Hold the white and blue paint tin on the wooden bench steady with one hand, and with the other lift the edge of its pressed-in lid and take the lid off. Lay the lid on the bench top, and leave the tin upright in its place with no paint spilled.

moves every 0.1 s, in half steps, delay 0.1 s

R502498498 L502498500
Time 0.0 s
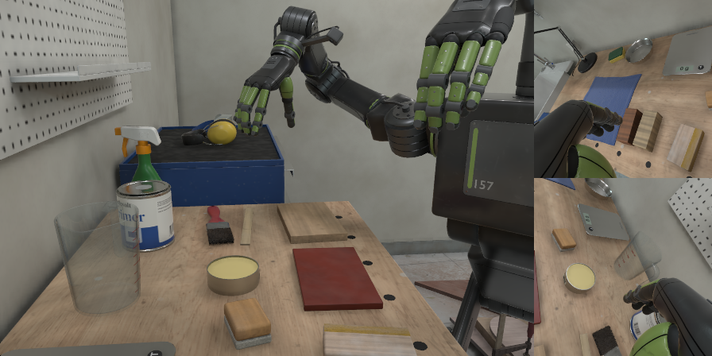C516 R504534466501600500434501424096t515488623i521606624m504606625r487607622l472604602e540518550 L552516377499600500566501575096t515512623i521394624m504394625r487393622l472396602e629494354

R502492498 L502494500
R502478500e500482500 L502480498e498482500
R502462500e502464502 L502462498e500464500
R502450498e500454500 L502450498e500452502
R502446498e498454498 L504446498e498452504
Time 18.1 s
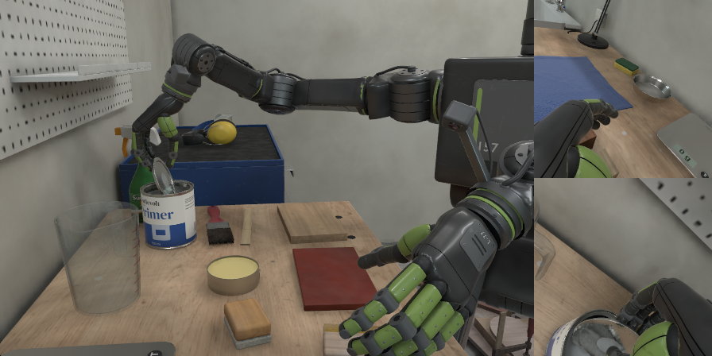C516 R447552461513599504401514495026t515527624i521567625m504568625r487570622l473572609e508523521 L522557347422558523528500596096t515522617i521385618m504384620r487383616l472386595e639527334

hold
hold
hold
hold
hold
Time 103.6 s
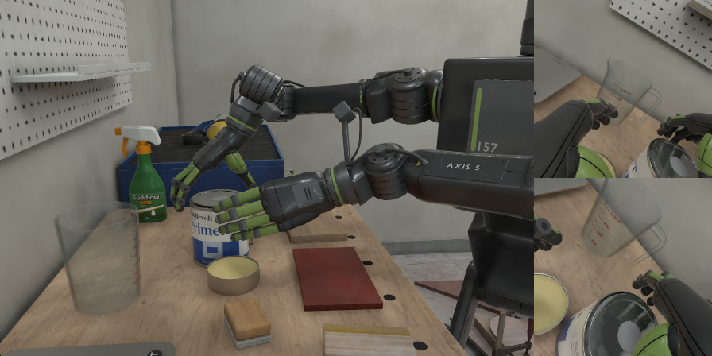C516 R480566441510599508405512470096t514468612i521628608m504629610r488623611l471618591e508527521 L494557420443543570578500563096t515522617i521384618m504384620r487383616l472386595e603536358

Rt498499498i500498502m500498502
Rt501500500l499503497
hold
Rl500501499
R502498500 L502498502
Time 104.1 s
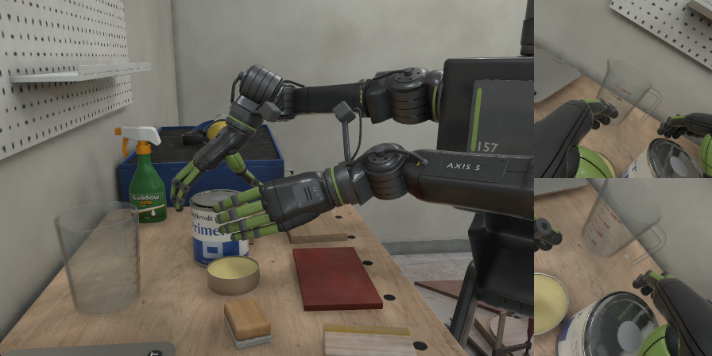C516 R480566441510599508405512470096t515467610i521626610m504627612r488627607l470622587e508527521 L494557420443543570578500563096t515522617i521384618m504384620r487383616l472386595e603536358

R502498500498500500500 L500502504
R502498500496500498500 L497508510
R502496502492500497500 L493514518
R502492506488502495500 L488520527
R504490508484502493500 L484528533
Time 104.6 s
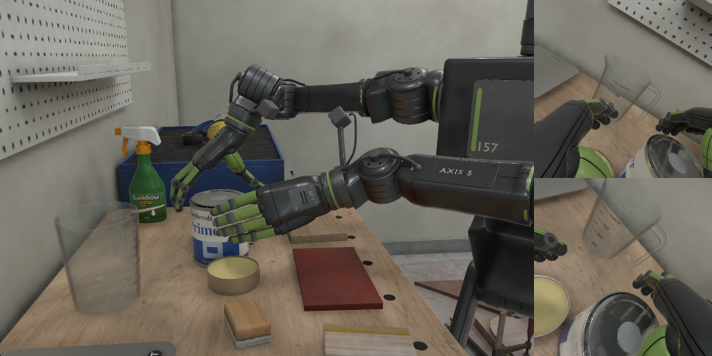C516 R480566441512599503406513470096t515467610i521626610m504627612r488627607l470622587e509527522 L492560423443543570578500563096t515522617i521384618m504384620r487383616l472386595e601538360

R504490508478504493500 L482530535
R504490508475504492500 L480528535
R504490508477502491500 L478524535e477516544
R504490508482502493500 L478522533e477510544
R504492506486502495500 L478518531
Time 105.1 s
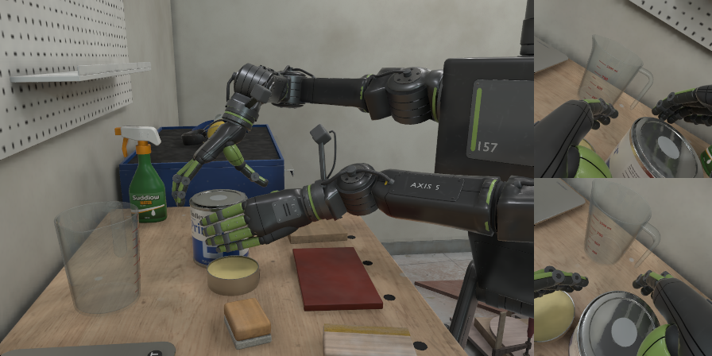C516 R480563443520596483406514470096t515467610i521626610m504627612r488627607l470622587e516519533 L485569433443543570578500563096t515522617i521384618m504384620r487383616l472386595e595545372

R504496502492502497500 L480514529
R502498500496502498500 L482508525500500502500
L485504521
L489502519
R504496500 L491500515
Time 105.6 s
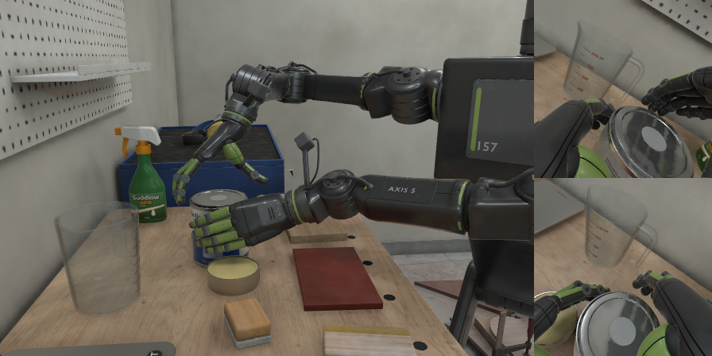C516 R480563443521595478406514470096t515467610i521626610m504627612r488627607l470622587e517518534 L480572440443542571578500563096t515522617i521384618m504384620r487383616l472386595e591547381

L495500510
L498498506
L500498504
hold
hold
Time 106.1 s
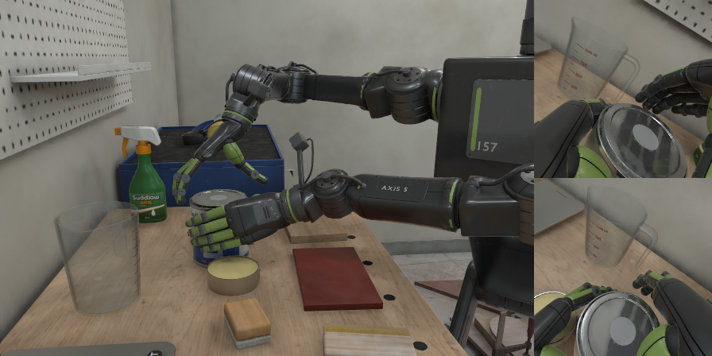C516 R481563443521595478406514470096t515467610i521626610m504627612r488627607l470622587e517518534 L479572442443542571578500563096t515522617i521384618m504384620r487383616l472386595e590548383

hold
hold
hold
R504498500
hold
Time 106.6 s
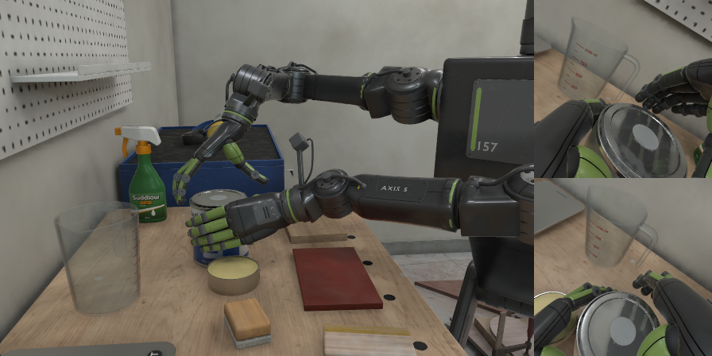C516 R481563443521595478406514470096t515467610i521626610m504627612r488627607l470622587e517518534 L479572442443542570578500563096t515522617i521384618m504384620r487383616l472386595e590548383

hold
R504496500
Lt500498501i500503502m500504502r500504502l500503503
Lt500489506i500511506m500512505r500512506l500510508
Li500511506m500512505r500512505
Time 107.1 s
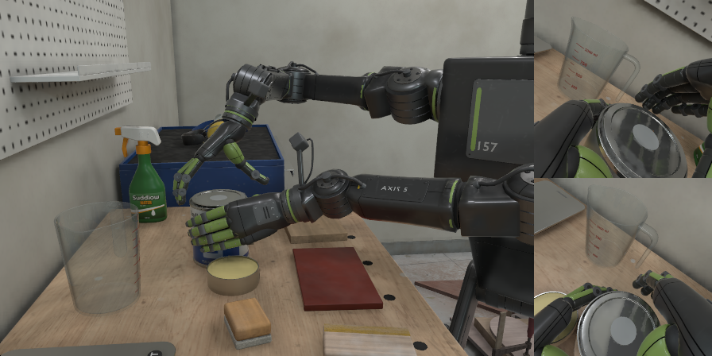C516 R481563443521595478406514470096t515467610i521626610m504627612r488627607l470622587e517518534 L479572442443542570578500563096t515520619i521387620m504388622r487387618l472389598e590548383

Li500505503m500511504r500511504l500509506
Lt501488503i500497498m500496499r500508501l501509505
Lt501492502i500504501m500499500r500501500l500502501
Lt501483503i500510503m500503500r500502500
Lt501476504i499516505m500508502
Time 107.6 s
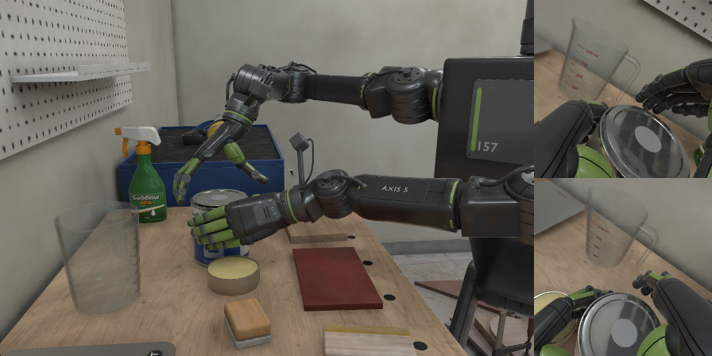C516 R481563443521595478406514470096t515467610i521626610m504627612r488627607l470622587e517518534 L479572441443542570578500563096t515509623i521391622m504392624r487396621l472401605e590548383

Lt501475503m500507501
Lt501471504i499517506m500510502r500506501l499500500
Ll499500500
Ll500499500
Lm500507501
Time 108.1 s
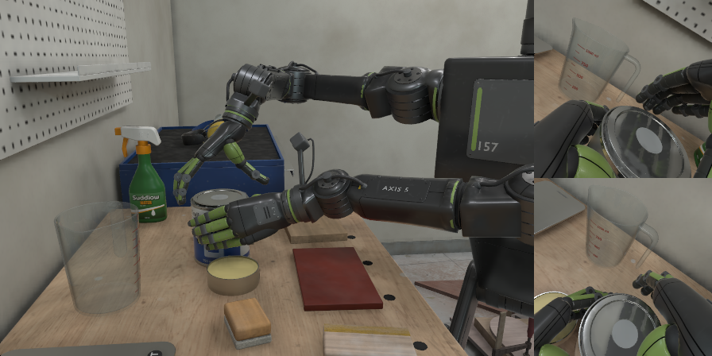C516 R481563443521595478406514470096t515467610i521626610m504627612r488627607l470622587e517518534 L479572441443542570578500563096t514511623i521391623m504395625r487398621l472402606e590548383

hold
hold
Li500519505m500509500r500505501l500501500
hold
hold
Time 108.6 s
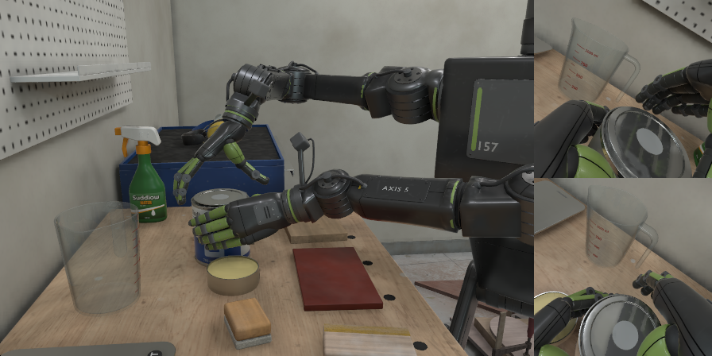C516 R481563443521595478406514470096t515467610i521626610m504627612r488627607l470622587e517518534 L479572441443542570578500563096t514512623i521393624m504396625r487399621l472402605e590548383

hold
hold
hold
hold
hold
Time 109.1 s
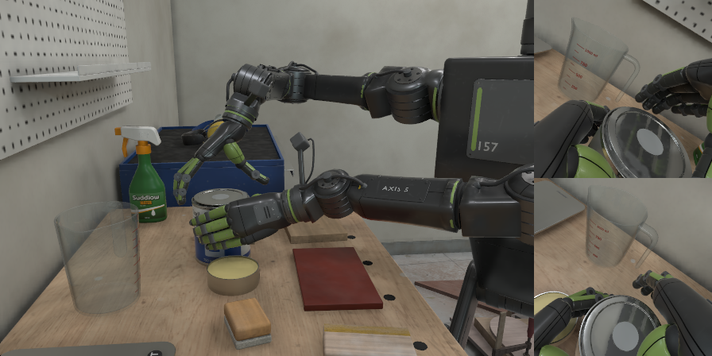C516 R481563443521595478406514470096t515467610i521626610m504627612r488627607l470622587e517518534 L479572442443542570578500563096t514512623i521394624m504397625r487399622l472402605e590548383

hold
hold
R504498500
R506500502
R508500503
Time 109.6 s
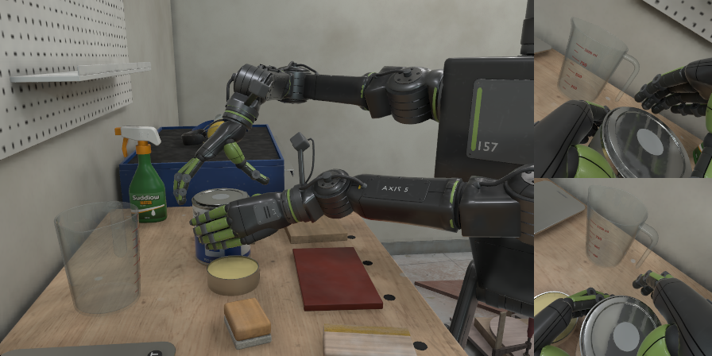C516 R481563443521595478406514470096t515467610i521626610m504627612r488627607l470622587e517518535 L479572442443542571578500563096t514512623i521394624m504397625r487399622l472402605e590548383

R510500505
R512502505
R512502505
R508500505
R506500504
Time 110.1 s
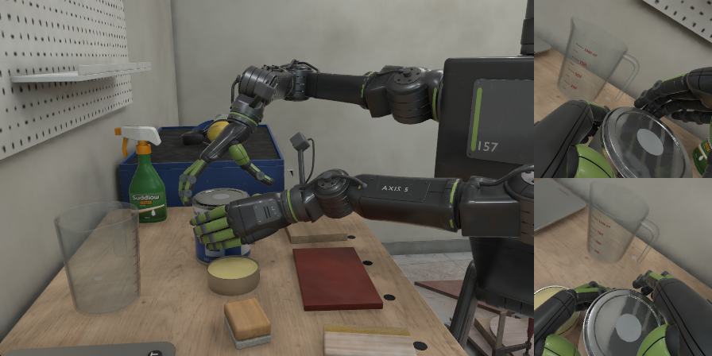C516 R483564444521595478406514470096t515467610i521626610m504627612r488627607l470622587e519516536 L479572442443542571578500563096t514512623i521394624m504397625r487399622l472402605e590548383

hold
hold
hold
hold
Rt500507506i500488509m500488509r500490509l502489510
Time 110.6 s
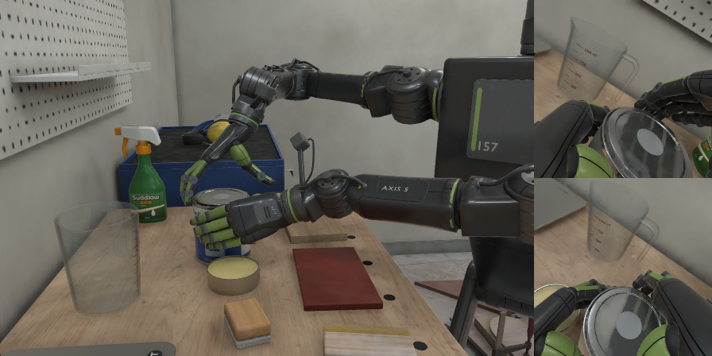C516 R484564445521595478406514470096t515467610i521626610m504627612r488627607l470622587e519516536 L479572442443542571578500563096t514512623i521394624m504397625r487399622l472402605e590548383

Rt500513508
Rt500512508m500487509r500489509l501490509
Rt500508504i499502497m500501497r500487508l500490508
Rr500486506l500489508
Rt500502501r500499500
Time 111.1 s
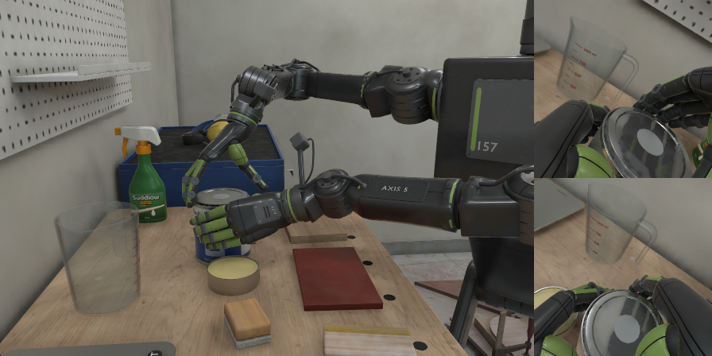C516 R483564445520595478405513471096t515480619i521622614m503621616r487616618l472606601e519516536 L479572442443542571578500563096t514512623i522394624m504397625r487399622l472402605e590548383

Rt500504502l501492505
Rt500507504l500497502
Rt500507504i500501500m501501500l501501500
Rt500509504
Rt500506502r501501498l501505497
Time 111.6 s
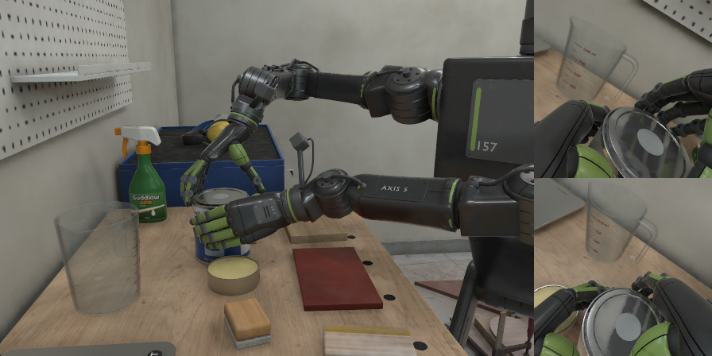C516 R483564445521595478405514471096t515487623i521624612m504623614r487618616l471602604e519516536 L479572442443542571578500562096t514512623i522394624m504397625r487399622l472402605e590548383

Rt500514504i500493504m500496502r501500499l501512491
Rt501537503i500481508m500488505r501493502l501509494
Rt503558496i499471510m500482506l500505496
Rt503556490i499470509m500482505r501492503
Rt503553489i499470508m500481505r501492503l500499501
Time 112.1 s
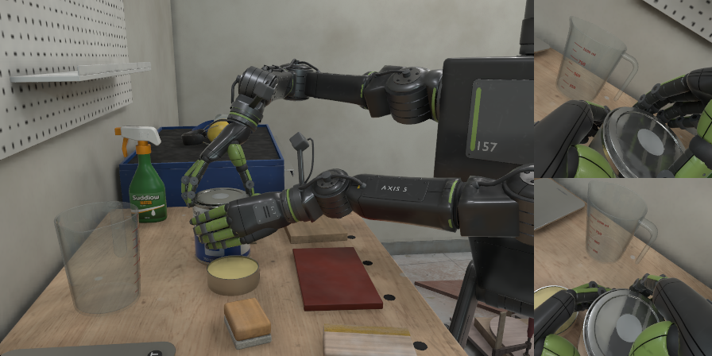C516 R483564445521595478405514471096t515508627i521619615m504620616r487617615l472612597e519516536 L479572443443542571578500563096t514512623i522395624m504397625r487400622l472402605e590548383

Rm501480505l500497502
Rt503551489
hold
Rl500502499
R506498500
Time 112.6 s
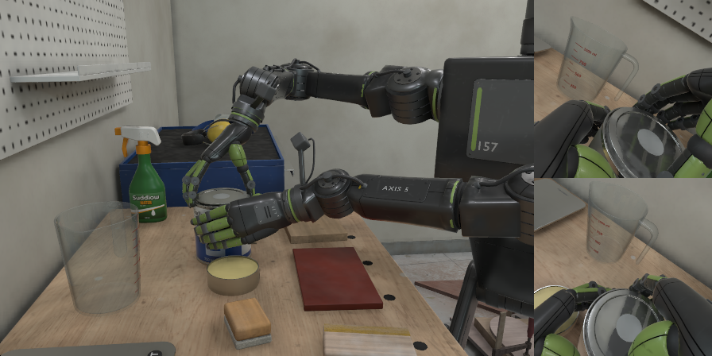C516 R483564445520595478405513470096t516508627i522618616m504620617r486616616l472609598e519516536 L479572442443542571578500563096t514512623i522395624m504397625r487400622l472402605e590548383

hold
Rt502552489i498470508r502492503l500498501
R504498500502498496500l500499500
R504496500502498494500
R504494500501500492500
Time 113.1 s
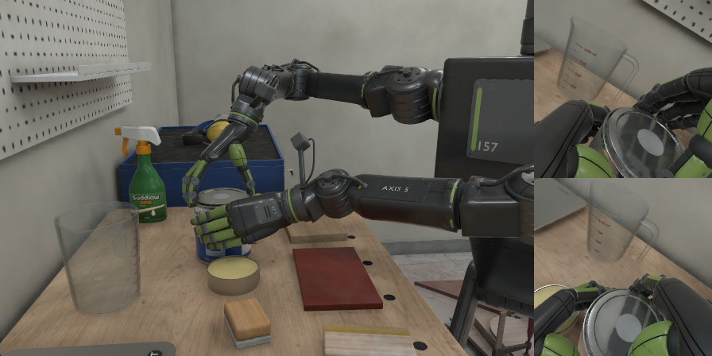C516 R483564445521595479406514470096t516508627i522618616m504620616r486617616l472609598e519516536 L479572442443542571578500563096t514512623i521395624m504397625r487400622l472402605e590548383

R506494500501500492500
R506494500503500492500
R506494500503500490500
R506492500501500490500
R506492500501500490500
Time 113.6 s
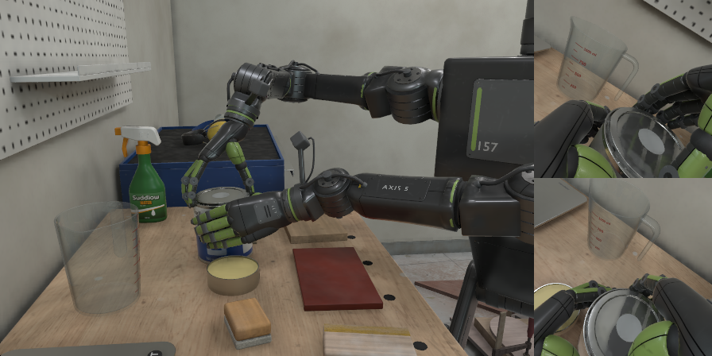C516 R483563445526595480406519471096t515509627i522618615m504620616r487617616l472610598e518517535 L479572442443542571578500562096t517513623i521395624m503398625r487401622l472402605e590547383

R506494500503498490500t502549489i498469508r502491503l500500501
R510496499503498490500
R512496499
R514496499502500496500
hold
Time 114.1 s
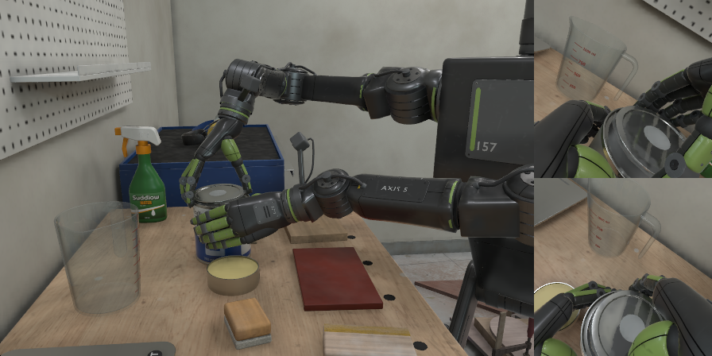C516 R482562445531593481408525471092t515511627i522618616m504618617r487616616l472610598e516519533 L479572442443542571578500562096t514513623i522395624m504398625r487400622l472402605e591548383

R512500499
hold
hold
hold
R510494499t502541493i497474508m501485504r503493503
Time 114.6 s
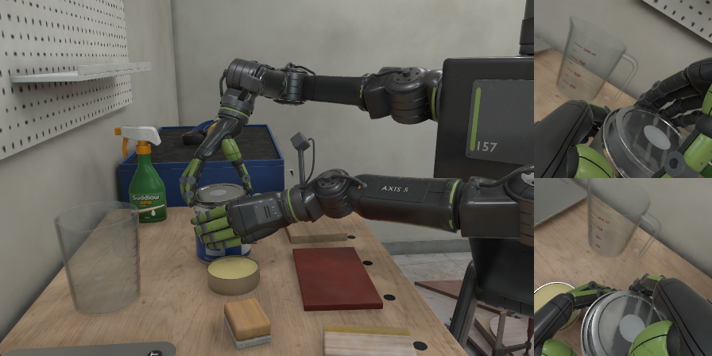C516 R482562445531593481408525471092t515511627i522619615m504618617r487616616l472610598e516519533 L479572442443542571578500562096t514513623i522395624m504398625r487400622l472402605e591548383

R508490498t501533495i497477507m501487503r503494502
R506482498t501528497i497480507m501488503
R502474496t500525498m501489502r503495502
R504468498t500522499i497481507m501491502r502496502
R506466498t500520499i497483506m501493502
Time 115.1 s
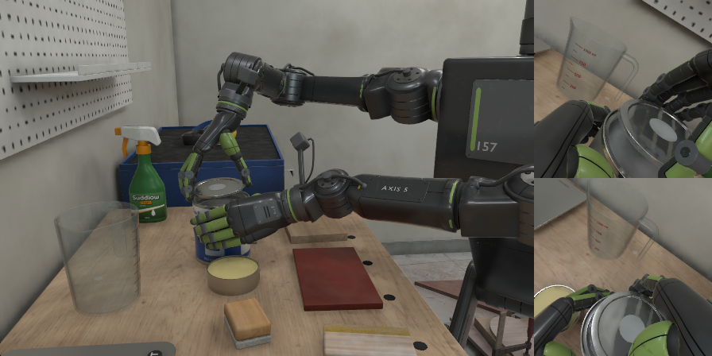C516 R482558444532593482408526471093t514509627i521618616m504615618r488615616l472610598e515519532 L479572442443542571578500563096t514513623i522395624m504398625r487400622l472402605e590548383

R502464500t501521500i498486505m501498501
R500466500t502530498i498485505m501498501
R502472500t504551491i498475507m501492502r501495502
R502478498t504554489i498473507m501490502r500494502
Rt503550490i498473507
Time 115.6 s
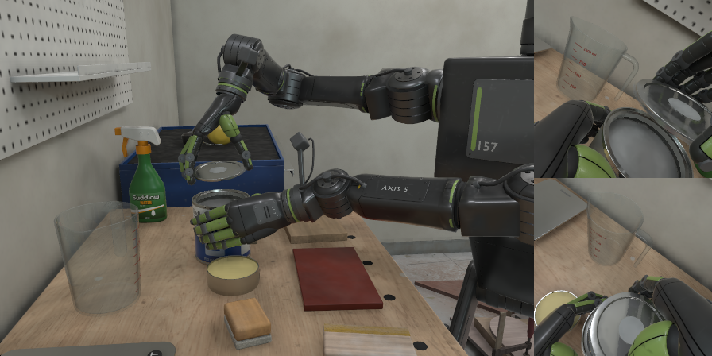C516 R482550444532593482408526471092t515509627i521617617m504614619r488614617l472610598e514521530 L479572442443542571578500563096t514513623i522395624m504398625r487400622l472402605e590548383

Rt502540494i498478507m501493502r501495502
Rt501531497i498482506m501496501r501497501
Rt500525499i498485506m501498501r501498501
Rt500522499i498486505m501498500
R504496500t500519499i498487505m501499500r501499501
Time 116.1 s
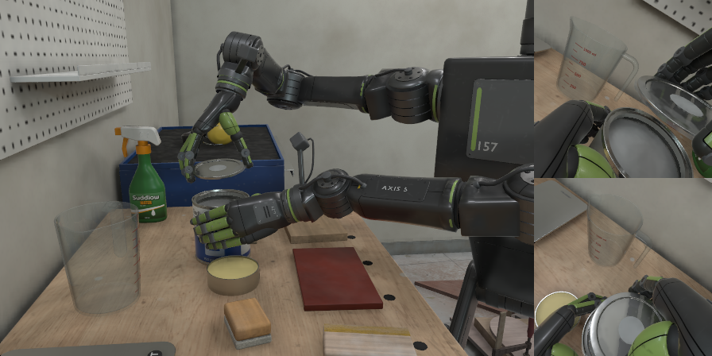C516 R482550444532593482408526471093t515508627i521617617m504614619r487614617l472610598e513521530 L479572442443542571578500563096t514513623i522395624m504398625r487400622l472402605e590548383

Rt500517500i498489504m501500500
Rt500515500i498490504
Rt500514501m501500500
Rt500513500i499491503m501500500
R502498500t500512500i499492503m501501500
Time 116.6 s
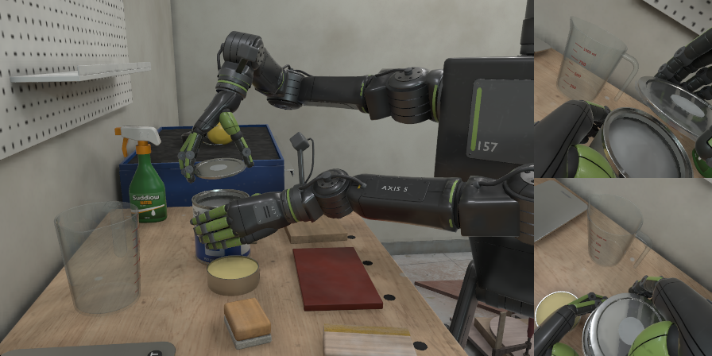C516 R482549444532593482408526471094t515506627i520616617m504615619r487614617l472610598e513521530 L479572442443542571578500563096t514513623i522395624m504398625r487400622l472402605e590548383

Rt500514500m501500500
hold
Rt502534497i499483506m500495501r500496501
Rt504554488i499473507m500489502r500494502
Rt504555487i499472507m500489502r500494502
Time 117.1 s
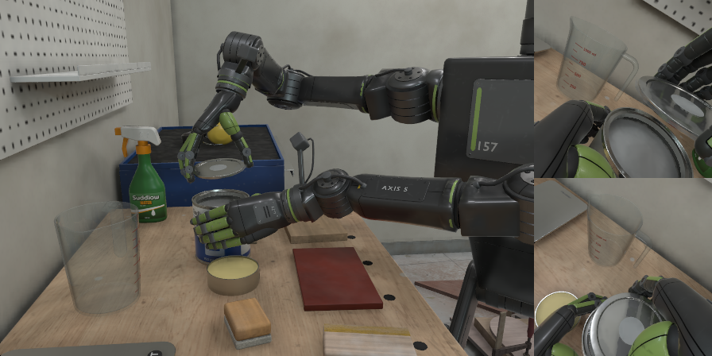C516 R482550444532593482408526471092t515508627i521616617m505615619r487613617l472610598e513521530 L479572442443542571578500563096t514513623i522395624m504398625r487400622l472402605e590548383

Rt503550489i499474507r501495502l500499500
Rt501540494i498478507m501494502r502496502
Rt500531497i498482506m501496501r502497501
Rt499521499i498487505m501499501r501498501l500500501
Rt499455496i501505501m499498505r500498502l500497502
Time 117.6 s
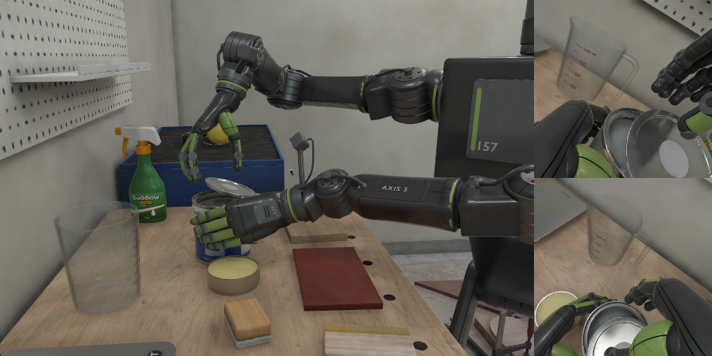C516 R482550444532593482408526471054t516537625i520600623m505610620r488611618l472609599e513521530 L479572442443542571578500563096t514513623i522395624m504398625r487400622l472402605e590548383

Ri501507501l500497502
Ri501504501
hold
Rm500499500
hold
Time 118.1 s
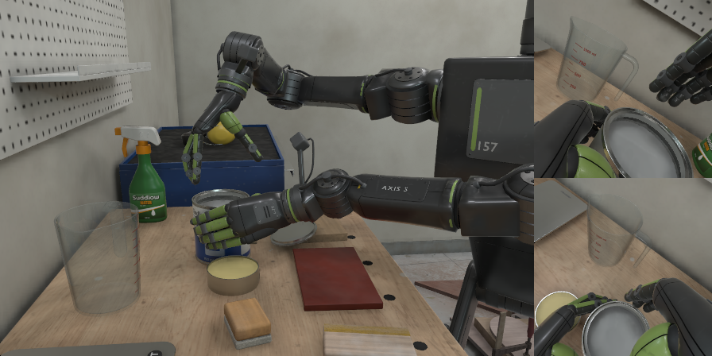C516 R482550444532593482408526471096t515486622i521608623m504609625r488610620l472606601e513521530 L479572442443542571578500563096t514513623i522395624m504398625r487400622l472402605e590548383

hold
hold
hold
hold
hold
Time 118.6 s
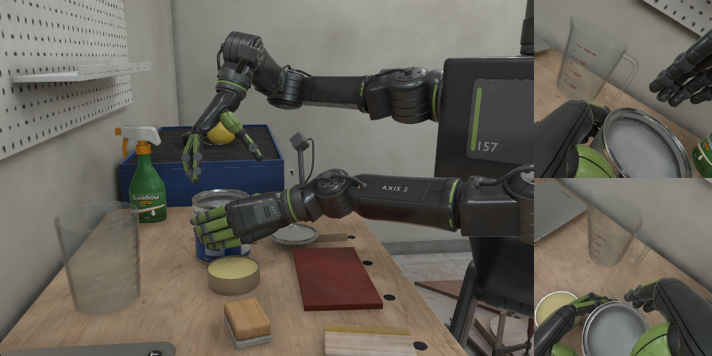C516 R482550444532593482408526471096t515485622i521608623m504608624r488610620l472606601e513521530 L479572442443542571578500563096t514513623i522395624m504398625r487400622l472402605e590548383

hold
hold
hold
hold
hold
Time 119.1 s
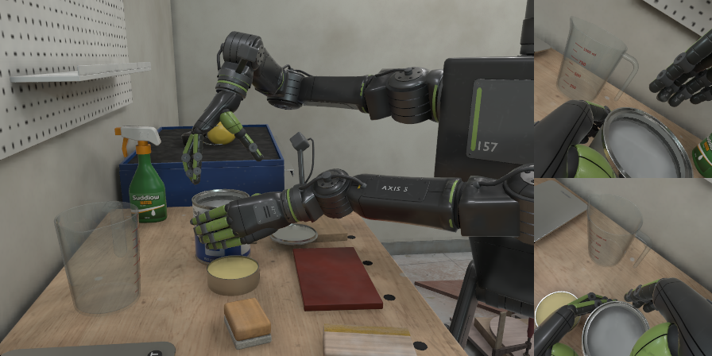C516 R482550444532593482408526471096t515485622i521608623m504608624r488610620l472606601e513521530 L479572442443542571578500563096t514513623i522395624m504398625r487400622l472402605e590548383

hold
hold
hold
hold
hold
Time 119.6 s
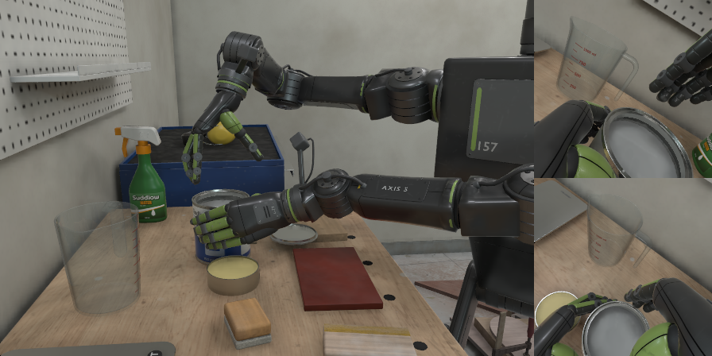C516 R482550444532593482408526471096t515485622i521608623m504608624r488610620l472606601e513521530 L479572442443542571578500563096t514513623i522395624m504398625r487400622l472402605e590548383

hold
hold
Rt500493496i500513492m500511493r500510494l500510493 Lt500484504i499508503m500503501r500502500
Rt501485491i500514490m500515490r500512492l499514488 Lt501500500i500501500m500501500r500500501
Rt500485491m500514490 Lt500502499i500498499m500498500r500498500l500498499
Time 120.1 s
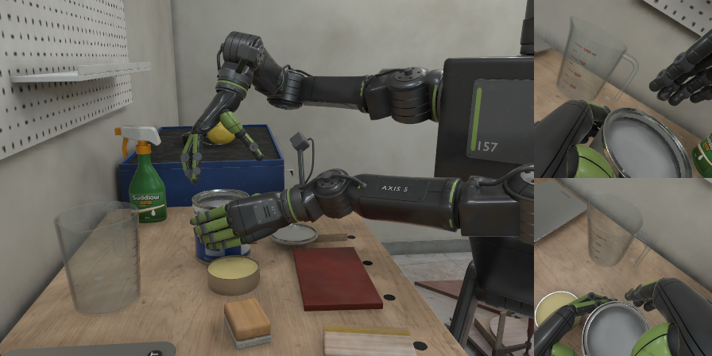C516 R482550444532593482408526471096t515482621i521613621m504613621r488614617l472612597e513521530 L479572442443542571578500563096t514514622i522395624m504397625r487400622l472402605e590548383

Rt498490493i500507493r500508494 Lt500503498i500496498m500496500r500495500l500495498
Rt499496497 Lt500507496i500488493m500485494r500484494l500489493
Lt500509494i500492495m500487494l500490494
Lt500505496i500494496m500491495l500492495
Lt501501499l500494496
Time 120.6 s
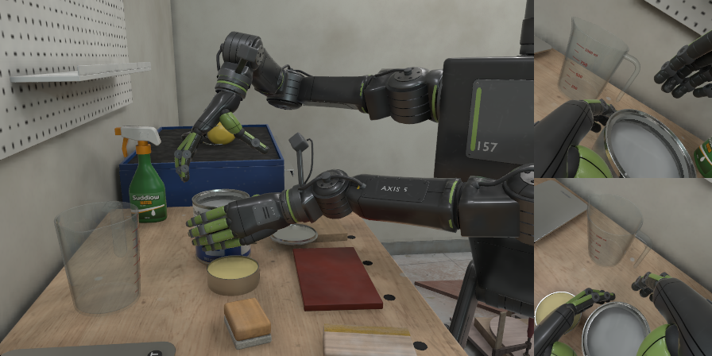C516 R482550444532593482408526471096t514469612i521624612m504624613r488625610l472618592e513521530 L478572442443542570578500563096t514523617i522386619m504384620r487385617l472392600e590548383

Ll500496497
hold
hold
Ll500499499
L504496500
